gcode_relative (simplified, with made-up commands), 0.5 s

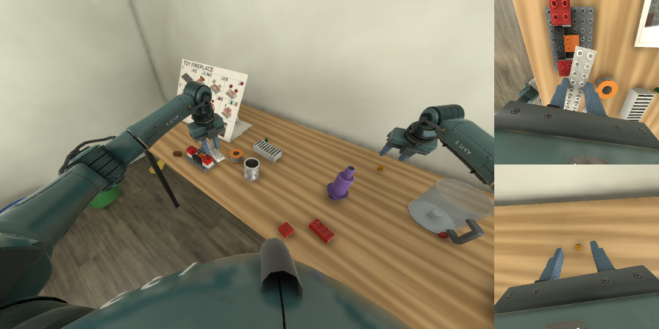R 645 -452 84, 36 -13 -92, -33 -94 0, 51. L 580 211 92, 6 -3 -100, 71 -71 6, 31. Base. Camera 110 11 501, 70 10 -71, 14 -99 0

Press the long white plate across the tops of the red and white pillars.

T2 G91 G1 X14.7 Y59.7 Z-18.8 A0.9 B3.6 C13.0 S1.2
